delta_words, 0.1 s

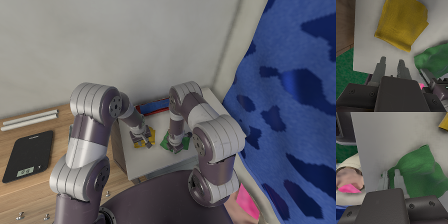R 37 811 345, -1 100 3, -54 -3 84, 15. L -136 716 350, 1 100 5, 91 -3 41, 30. Base. Head -20 52. Camera 826, 0 79 62, 100 0 0

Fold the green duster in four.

R up 1 tipaway 0 open 1 L right 0 B500500500
